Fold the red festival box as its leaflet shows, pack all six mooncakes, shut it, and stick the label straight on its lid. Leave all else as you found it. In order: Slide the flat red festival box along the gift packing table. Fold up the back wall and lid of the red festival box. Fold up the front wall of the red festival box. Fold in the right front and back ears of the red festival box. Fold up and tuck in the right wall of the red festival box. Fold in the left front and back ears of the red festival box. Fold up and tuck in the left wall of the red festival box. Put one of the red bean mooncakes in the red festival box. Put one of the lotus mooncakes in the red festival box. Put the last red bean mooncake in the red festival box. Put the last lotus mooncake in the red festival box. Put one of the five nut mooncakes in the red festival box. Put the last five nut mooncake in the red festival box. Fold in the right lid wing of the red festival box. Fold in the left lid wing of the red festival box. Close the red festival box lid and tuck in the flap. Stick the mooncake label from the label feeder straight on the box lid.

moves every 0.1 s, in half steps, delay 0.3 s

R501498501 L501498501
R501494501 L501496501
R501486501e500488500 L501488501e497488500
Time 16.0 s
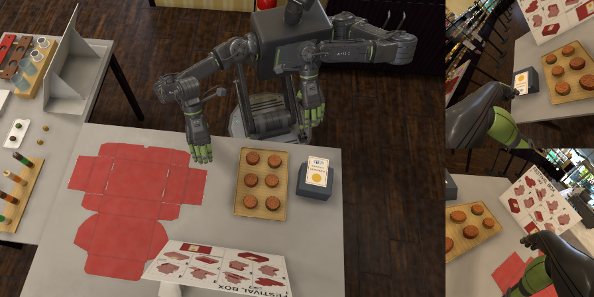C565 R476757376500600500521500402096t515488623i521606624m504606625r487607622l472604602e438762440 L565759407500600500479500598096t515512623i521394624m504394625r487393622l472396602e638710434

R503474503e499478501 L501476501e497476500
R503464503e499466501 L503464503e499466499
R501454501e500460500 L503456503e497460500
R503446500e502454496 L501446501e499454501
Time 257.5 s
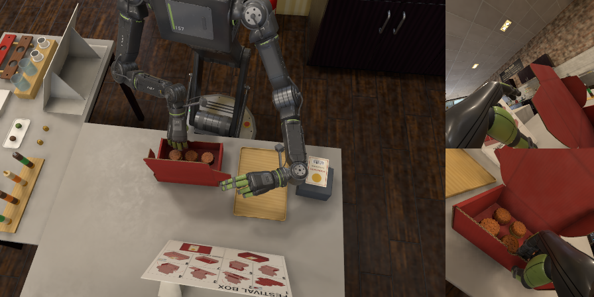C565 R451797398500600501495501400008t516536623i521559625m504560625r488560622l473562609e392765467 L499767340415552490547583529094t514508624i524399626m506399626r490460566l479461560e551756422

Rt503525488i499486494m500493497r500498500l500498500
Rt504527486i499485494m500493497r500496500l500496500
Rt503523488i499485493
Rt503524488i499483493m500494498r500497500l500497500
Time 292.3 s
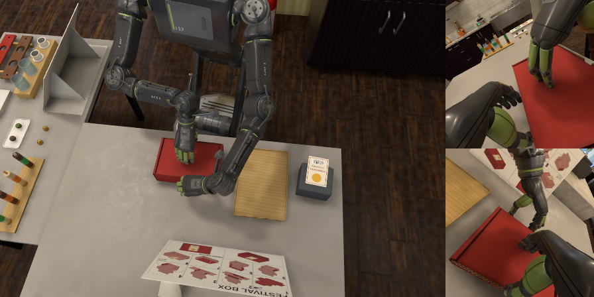C565 R461786385502599512483512402081t515500625i521596625m504596625r487598622l472598606e397744441 L463797354495597522599507490060t516490624i521416626m504415625r488415622l472413609e524741402

R499502503503500501500t500499500m500503501
hold
hold
hold
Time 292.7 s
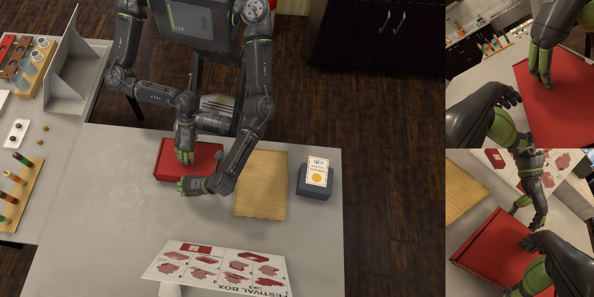C565 R461786385502599512483513402085t515497625i521598625m504596625r487598622l472598606e398744441 L463797354495597522599507490060t515490624i521416626m504415625r488415622l472413609e524741402

R491478505503498498500m500503500 L509474492
R482454508504496495500i500498500m500501500 L524448486t500501500i500499500
R454442516509492488500t500501500 L543428494499492505500
R426446525515488482500t499500500m500501500r500499500l500499500 L557424511500484512500m500499500r500499500l500499500
R408450529516486479500t500505501i500497501m500499500 L569424527500478516500t500501500
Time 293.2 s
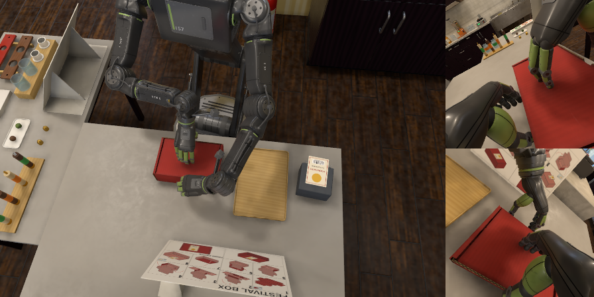C565 R461784386502599514484514402087t515496625i521598625m504598626r487598622l472598606e397743441 L464795353496597522599507490060t515490624i521416626m504415625r488415622l472413609e524740402

R406454530514484476500t500502500i500499500m500497500r500498500l500499501 L574428535501476518500t500502500i500499500m500499500l500499500
R404456531508482474500t500506501i500496501m500498500e407484559 L577430541502474520500
R403456532501480474500t500500499i500501500m500498500 L577430541502472520500i500498500m500499500r500499500l500499500
R404460533494478474500t500504500i500497500m500498500 L574432540502472520500
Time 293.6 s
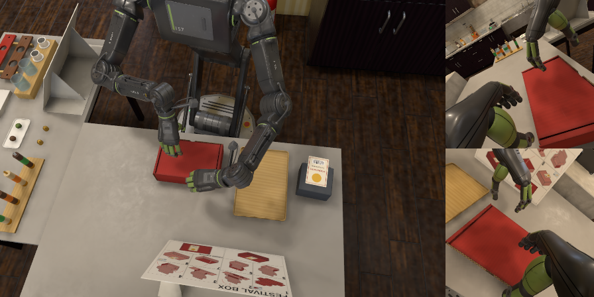C565 R448773390512597523493524403085t515497625i521595625m504599625r487597622l472597606e382740446 L475780353486597520599514501061t515491624i521415626m504415625r488414622l472412609e542742406

R402462534488478472500t500499499i500501499r500499500l500499500 L574430540500474521500t500501500m500498500r500498500l500499500e595484567
R399464534481476472500t500505500i500497500m500497500 L577430541500472521500
R399464534474474471500t500499500i500501500m500499500r500498500l500499501 L576432539503472521500t500502500i500499500l500499500
R400466535471476471500t500498500 L574432540503472521500
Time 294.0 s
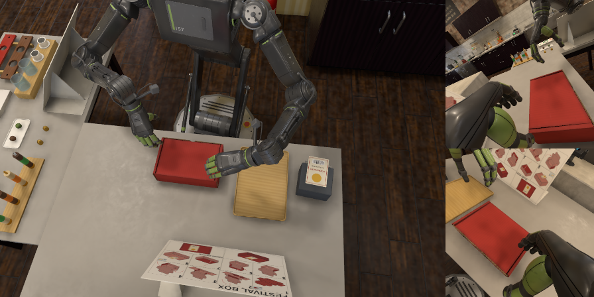C565 R428764397527593527513524404078t515501625i521593626m504595625r487596622l472597606e363738461 L491765361469594515594528520064t515493624i521413626m504414625r488413622l472411609e565744419

R400468535469478474500t500498500i500501500m500499500r500498500l500499501 L568436537501476518500t500501500
R400470535466482478500 L542458524500486512500
R401470537467486482500t500499500m500500499l500498501
R402472539465494492500t500505500i500497500m500499500r500499500
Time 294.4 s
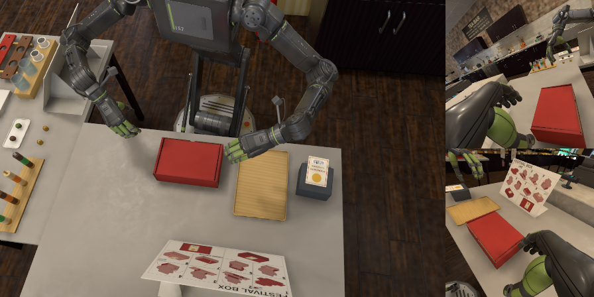C565 R407756403542589517533503406076t515502625i521593626m504593625r487594622l472595607e350735485 L507750368453588507582541539067t515494624i521412626m504412625r488412622l472410609e584737436

R407474539463504501500t500502500i500498500m500498500r500498500 L500500500
R420478538466508506500t500508500i500496500m500496500
R435482536470508508500t500499500i499500500m500499500e492450574
R444484531476508510500i500501500e495448563
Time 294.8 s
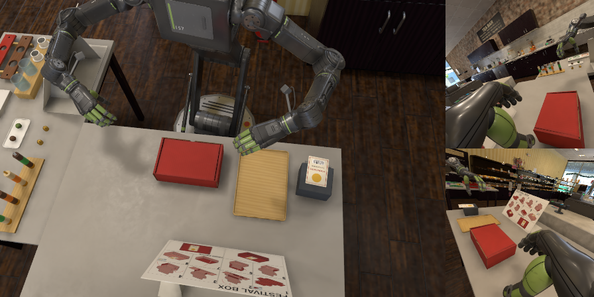C565 R386749410551586498541474412076t515502625i521592626m504593625r487593622l472594608e345731504 L512745371448585504577545544067t515494624i521412626m504412625r488412622l472410609e588735442

R464490518483506507500i500501500e499468538
Re501492513
hold
hold
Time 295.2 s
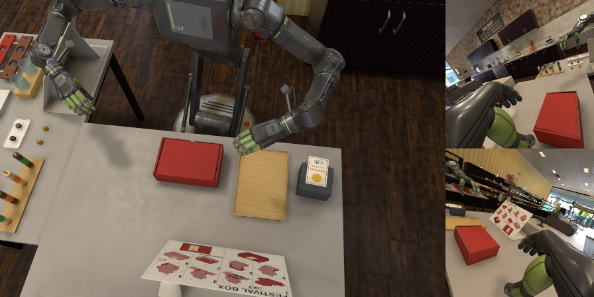C565 R370745417546585475537456418071t515504625i521590626m504590625r487591622l472593608e344721521 L512744371448585504577545544067t515494624i521412626m504412625r488412622l472410609e588735442

hold
hold
hold
L503500501
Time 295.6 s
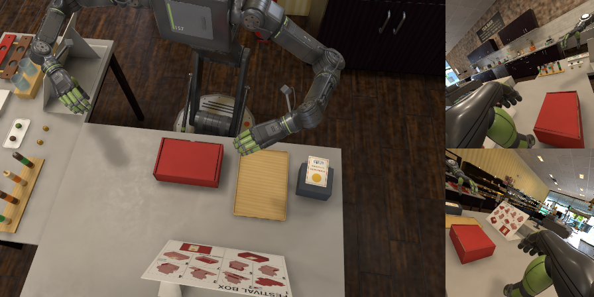C565 R369745417544585472537455419072t515503625i521591626m504591625r487591622l472593608e344720523 L512745371448585504577545544067t515494624i521412626m504412625r488412622l472410609e588735442

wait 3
Ri500501500
Rt500496500i501504500m500502500r500495499l500499501
Rt500491500i502509500m501507501r500475492l502483503
Rt500488498i502512499m502512500r502455472l506456493
